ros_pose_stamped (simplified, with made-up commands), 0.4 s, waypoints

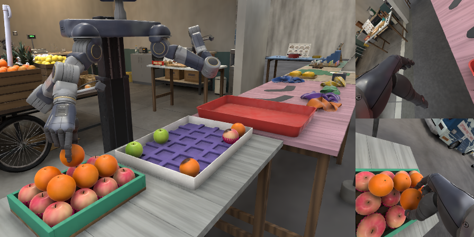R 545 -479 942, 0 1 -100, 84 -54 0, 40, tips 15 9 125, 15 82 126, 6 45 63, -10 43 56, -22 42 51. L 43 577 1070, 0 0 -100, 50 -87 0, 96, tips 15 12 123, 21 -106 124, 4 -106 125, -13 -107 122, -28 -104 102. Base. Camera 1243 -681 1257, -72 62 -31, 66 75 -1
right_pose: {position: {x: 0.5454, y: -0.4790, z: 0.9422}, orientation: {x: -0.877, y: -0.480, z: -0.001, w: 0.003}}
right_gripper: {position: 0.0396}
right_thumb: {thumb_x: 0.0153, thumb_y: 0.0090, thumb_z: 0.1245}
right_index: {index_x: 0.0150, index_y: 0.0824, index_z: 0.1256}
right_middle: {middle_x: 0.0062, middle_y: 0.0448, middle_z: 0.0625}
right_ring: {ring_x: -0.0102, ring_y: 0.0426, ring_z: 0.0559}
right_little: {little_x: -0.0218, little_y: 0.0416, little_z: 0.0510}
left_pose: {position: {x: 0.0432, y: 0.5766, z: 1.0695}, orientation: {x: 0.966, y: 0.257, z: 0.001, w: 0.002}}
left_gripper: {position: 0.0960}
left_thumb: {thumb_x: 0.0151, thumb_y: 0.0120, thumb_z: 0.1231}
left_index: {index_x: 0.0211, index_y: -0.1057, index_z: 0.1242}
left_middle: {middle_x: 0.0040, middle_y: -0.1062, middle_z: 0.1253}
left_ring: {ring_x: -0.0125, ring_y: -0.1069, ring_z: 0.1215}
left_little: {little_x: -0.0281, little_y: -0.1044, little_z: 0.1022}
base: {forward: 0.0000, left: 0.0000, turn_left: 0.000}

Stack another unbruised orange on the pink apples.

right_pose: {position: {x: 0.5469, y: -0.4885, z: 0.9242}, orientation: {x: -0.881, y: -0.472, z: -0.001, w: -0.001}}
right_gripper: {position: 0.0244}
right_thumb: {thumb_x: 0.0156, thumb_y: 0.0277, thumb_z: 0.1226}
right_index: {index_x: 0.0166, index_y: 0.0630, index_z: 0.1234}
right_ring: {ring_x: -0.0105, ring_y: 0.0430, ring_z: 0.0557}
right_little: {little_x: -0.0214, little_y: 0.0416, little_z: 0.0510}
left_pose: {position: {x: 0.0431, y: 0.5768, z: 1.0691}, orientation: {x: 0.966, y: 0.257, z: 0.001, w: 0.003}}
base: {forward: -0.0002, left: -0.0001, turn_left: 0.000}
